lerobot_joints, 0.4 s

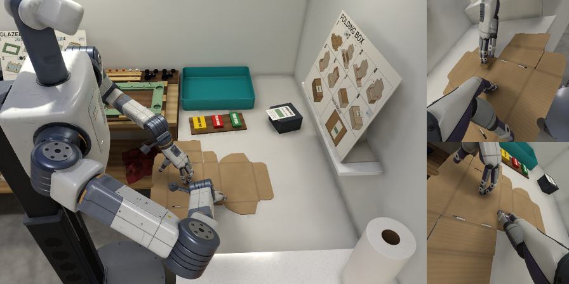R joints 71 34 -115 106 50 -37 26, 411 -61 824, -8 -17 -98, 42 89 -19, 30, tips 56 104 75, 27 143 96, 4 153 101, -17 145 98, -40 121 87. L joints -4 43 -42 127 21 -65 23, 313 131 828, -17 2 -99, -83 54 15, 96, tips 15 12 123, 21 -102 125, 4 -106 126, -13 -107 122, -28 -104 102. Torso joints 795. Base. Camera 328 -779 1854, 11 72 -68, 99 -15 1
{"right_j1.pos": 71.4, "right_j2.pos": 33.9, "right_j3.pos": -115.4, "right_j4.pos": 105.7, "right_j5.pos": 49.6, "right_j6.pos": -37.3, "right_j7.pos": 26.5, "right_grip.pos": 31, "right_thumb_x.pos": 55.9, "right_thumb_y.pos": 103.7, "right_thumb_z.pos": 74.7, "right_index_x.pos": 26.5, "right_index_y.pos": 143.0, "right_index_z.pos": 96.4, "right_middle_x.pos": 4.2, "right_middle_y.pos": 153.4, "right_middle_z.pos": 101.2, "right_ring_x.pos": -17.4, "right_ring_y.pos": 144.7, "right_ring_z.pos": 97.6, "right_little_x.pos": -39.8, "right_little_y.pos": 121.3, "right_little_z.pos": 87.4, "left_j1.pos": -3.6, "left_j2.pos": 43.0, "left_j3.pos": -41.6, "left_j4.pos": 127.3, "left_j5.pos": 21.3, "left_j6.pos": -64.9, "left_j7.pos": 23.2, "left_grip.pos": 100, "left_thumb_x.pos": 15.0, "left_thumb_y.pos": 12.3, "left_thumb_z.pos": 123.0, "left_index_x.pos": 20.7, "left_index_y.pos": -101.8, "left_index_z.pos": 125.4, "left_middle_x.pos": 4.2, "left_middle_y.pos": -106.4, "left_middle_z.pos": 125.7, "left_ring_x.pos": -12.5, "left_ring_y.pos": -106.9, "left_ring_z.pos": 121.5, "left_little_x.pos": -28.1, "left_little_y.pos": -104.4, "left_little_z.pos": 102.2, "t1.pos": 795.3, "forward.pos": 0.0, "left.pos": 0.0, "turn_left.pos": 0.0}

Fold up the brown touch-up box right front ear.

{"right_j1.pos": 72.1, "right_j2.pos": 38.0, "right_j3.pos": -113.0, "right_j4.pos": 113.8, "right_j5.pos": 45.9, "right_j6.pos": -40.9, "right_j7.pos": 30.8, "right_grip.pos": 31, "right_thumb_x.pos": 56.0, "right_thumb_y.pos": 104.1, "right_thumb_z.pos": 74.8, "right_index_x.pos": 26.5, "right_index_y.pos": 143.0, "right_index_z.pos": 96.4, "right_middle_x.pos": 4.9, "right_middle_y.pos": 154.8, "right_middle_z.pos": 99.6, "right_ring_x.pos": -17.4, "right_ring_y.pos": 144.4, "right_ring_z.pos": 97.8, "right_little_x.pos": -40.0, "right_little_y.pos": 123.5, "right_little_z.pos": 84.1, "left_j1.pos": -2.5, "left_j2.pos": 42.5, "left_j3.pos": -42.2, "left_j4.pos": 125.5, "left_j5.pos": 23.3, "left_j6.pos": -66.5, "left_j7.pos": 22.6, "left_grip.pos": 100, "left_thumb_x.pos": 15.0, "left_thumb_y.pos": 12.0, "left_thumb_z.pos": 123.1, "left_index_x.pos": 21.1, "left_index_y.pos": -105.7, "left_index_z.pos": 124.2, "left_middle_x.pos": 4.5, "left_middle_y.pos": -106.5, "left_middle_z.pos": 126.7, "left_ring_x.pos": -12.6, "left_ring_y.pos": -106.9, "left_ring_z.pos": 121.5, "left_little_x.pos": -28.2, "left_little_y.pos": -104.4, "left_little_z.pos": 102.2, "t1.pos": 794.6, "forward.pos": 0.0, "left.pos": -0.2, "turn_left.pos": 0.0}
